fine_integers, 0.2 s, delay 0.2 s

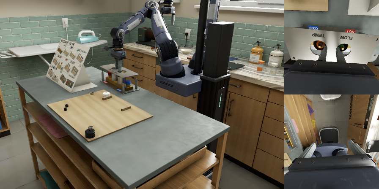R 348 -81 367, 0 0 -100, 0 -100 0, 110. L 299 406 119, 1 0 -100, 100 -7 1, 28. Base. Camera -947 1272 563, 70 -60 -38, -65 -76 1
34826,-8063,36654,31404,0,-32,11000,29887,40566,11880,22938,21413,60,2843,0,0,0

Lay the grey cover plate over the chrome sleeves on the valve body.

34839,-8068,36651,31409,0,-36,11000,29829,40651,10987,22924,21422,74,620,13,2,1
